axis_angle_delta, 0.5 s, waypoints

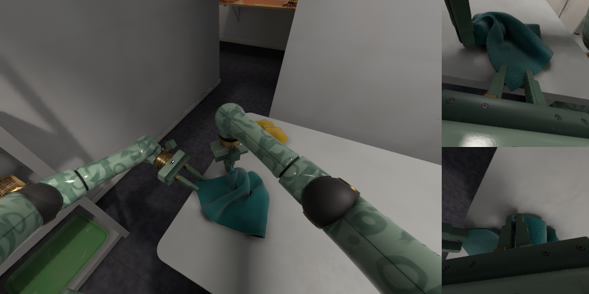R 551 64 25, -4 -2 -100, 56 -83 0, 4. L 470 152 18, -25 -91 -33, -97 26 0, 31. Base. Head 12 47. Camera 189 17 519, 67 14 -73, 21 -98 0

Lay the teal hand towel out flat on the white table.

right position: 0.0 0.0 0.0; rotation: 0.09 -0.98 0.17 0.1; gripper: 0.0
left position: 0.0 0.0 -0.3; gripper: 2.7
base: 0.0 0.0 0.0
